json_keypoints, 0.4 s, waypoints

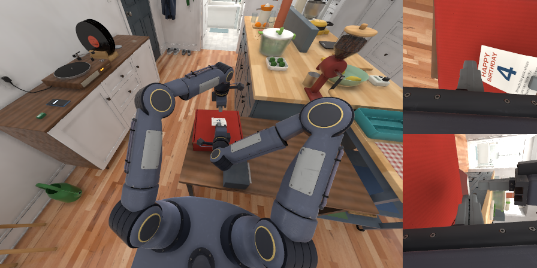R 501 -11 175, 97 9 -24, 24 2 97, 0. L 612 -11 183, 14 -7 -99, -99 -10 -13, 0. Base. Camera 47 11 687, 60 9 -80, 15 -99 0
{"right": {"points": [385.4, -21.0, 204.3, 498.9, -10.7, 165.4, 503.8, -10.3, 185.0]}, "left": {"points": [595.9, -2.7, 301.1, 602.6, -11.7, 181.2, 622.3, -9.7, 183.8]}, "base": [0.0, 0.0, 0.000]}

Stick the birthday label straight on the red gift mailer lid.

{"right": {"points": [420.4, -19.7, 189.3, 530.0, -9.0, 140.2, 537.2, -8.4, 161.6]}, "left": {"points": [596.0, -2.7, 301.1, 601.4, -11.7, 181.1, 623.5, -9.5, 184.0]}}
